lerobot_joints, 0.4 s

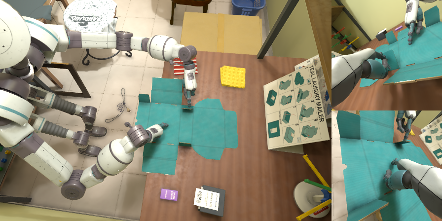R joints 65 29 -29 109 48 -95 -5, 695 -130 772, -14 -14 -98, 69 70 -20, 0, tips 44 96 117, 36 172 125, 8 50 80. L joints 86 32 -40 73 85 -73 -48, 879 165 807, 4 -14 -99, -35 92 -15, 0, tips 44 -96 117, 40 -136 150, 8 -50 80. Torso joints 351. Base. Camera 849 -447 1881, -8 41 -91, 99 12 -3
{"right_j1.pos": 65.3, "right_j2.pos": 28.8, "right_j3.pos": -28.6, "right_j4.pos": 109.0, "right_j5.pos": 47.7, "right_j6.pos": -94.7, "right_j7.pos": -4.7, "right_grip.pos": 0, "right_thumb_x.pos": 44.2, "right_thumb_y.pos": 95.8, "right_thumb_z.pos": 116.8, "right_index_x.pos": 35.7, "right_index_y.pos": 172.0, "right_index_z.pos": 124.8, "right_middle_x.pos": 7.8, "right_middle_y.pos": 49.9, "right_middle_z.pos": 80.4, "left_j1.pos": 85.7, "left_j2.pos": 32.1, "left_j3.pos": -39.9, "left_j4.pos": 72.8, "left_j5.pos": 85.1, "left_j6.pos": -72.8, "left_j7.pos": -48.3, "left_grip.pos": 0, "left_thumb_x.pos": 44.0, "left_thumb_y.pos": -95.9, "left_thumb_z.pos": 117.0, "left_index_x.pos": 40.2, "left_index_y.pos": -136.0, "left_index_z.pos": 150.0, "left_middle_x.pos": 7.8, "left_middle_y.pos": -50.3, "left_middle_z.pos": 80.5, "t1.pos": 351.5, "forward.pos": 0.0, "left.pos": 0.0, "turn_left.pos": 0.0}

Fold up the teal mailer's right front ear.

{"right_j1.pos": 66.1, "right_j2.pos": 28.5, "right_j3.pos": -29.7, "right_j4.pos": 107.9, "right_j5.pos": 47.2, "right_j6.pos": -96.2, "right_j7.pos": -4.4, "right_grip.pos": 0, "right_thumb_x.pos": 44.8, "right_thumb_y.pos": 95.9, "right_thumb_z.pos": 117.5, "right_index_x.pos": 36.8, "right_index_y.pos": 167.2, "right_index_z.pos": 130.9, "right_middle_x.pos": 7.5, "right_middle_y.pos": 49.5, "right_middle_z.pos": 80.7, "left_j1.pos": 86.2, "left_j2.pos": 29.2, "left_j3.pos": -44.2, "left_j4.pos": 73.3, "left_j5.pos": 77.5, "left_j6.pos": -71.5, "left_j7.pos": -41.2, "left_grip.pos": 0, "left_thumb_x.pos": 43.9, "left_thumb_y.pos": -95.9, "left_thumb_z.pos": 116.9, "left_index_x.pos": 40.2, "left_index_y.pos": -137.0, "left_index_z.pos": 149.0, "left_middle_x.pos": 7.7, "left_middle_y.pos": -50.4, "left_middle_z.pos": 80.4, "t1.pos": 351.2, "forward.pos": 0.1, "left.pos": -0.1, "turn_left.pos": 0.0}
